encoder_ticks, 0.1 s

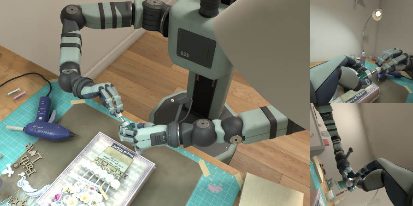R joints 103 50 64 97 -37 -36 -97, 516 -42 146, 32 87 -38, -28 46 84, 7, tips 12 28 105, 18 46 106, 3 50 105, -10 42 102. L joints 111 48 66 107 -4 -4 -22, 540 7 129, -6 -90 -44, -91 23 -34, 19, tips 13 -21 105, 19 -53 106, 5 -53 105, -9 -36 47. Torso joints 465. Camera 830 290 722, -53 -35 -77, -54 84 -1
3215,2614,2771,3152,1628,1640,941,7,12,28,105,18,46,106,3,50,105,-10,42,102,3313,2594,2804,3269,2008,2007,1796,19,13,-21,105,19,-53,106,5,-53,105,-9,-36,47,465

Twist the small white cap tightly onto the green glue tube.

3208,2598,2772,3145,1625,1650,938,0,14,36,102,17,39,103,3,49,104,-10,43,102,3313,2594,2804,3270,2008,2007,1796,4,14,-30,102,19,-48,104,5,-49,103,-9,-36,47,465
